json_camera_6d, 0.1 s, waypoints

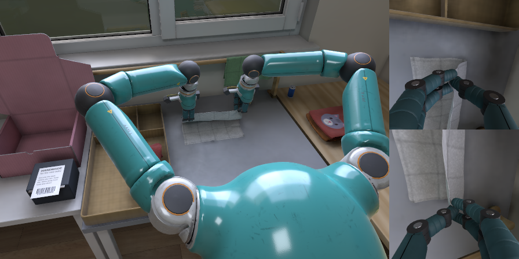R 178 -83 1060, -5 51 86, -18 -85 50, 0, tips 0 -2 145, 12 4 148, -12 2 147. L -32 -54 1027, -6 52 85, -19 -84 50, 0, tips 0 3 143, 12 -4 145, -12 -6 146. Base. Camera 721, 0 -76 -65
{"right": {"position": [0.178, -0.083, 1.060], "rotation": [-0.982, 0.132, -0.131, -0.181, -0.850, 0.496], "gripper": 0.000, "thumb": [0.000, -0.002, 0.145], "index": [0.012, 0.004, 0.148], "middle": [-0.012, 0.002, 0.147]}, "left": {"position": [-0.032, -0.054, 1.027], "rotation": [-0.979, 0.135, -0.151, -0.194, -0.843, 0.502], "gripper": 0.000, "thumb": [0.000, 0.003, 0.143], "index": [0.012, -0.004, 0.145], "middle": [-0.012, -0.006, 0.146]}, "base": [0.000, 0.000, 0.000]}

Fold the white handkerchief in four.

{"right": {"position": [0.179, -0.062, 1.057], "rotation": [-0.982, 0.133, -0.131, -0.180, -0.862, 0.473], "gripper": 0.001, "thumb": [0.000, 0.010, 0.139], "index": [0.012, -0.009, 0.142], "middle": [-0.012, -0.009, 0.142]}, "left": {"position": [-0.031, -0.034, 1.025], "rotation": [-0.979, 0.137, -0.150, -0.191, -0.868, 0.458], "gripper": 0.000, "thumb": [0.000, -0.004, 0.139], "index": [0.012, 0.002, 0.142], "middle": [-0.012, 0.001, 0.142]}, "base": [0.000, 0.000, 0.000]}
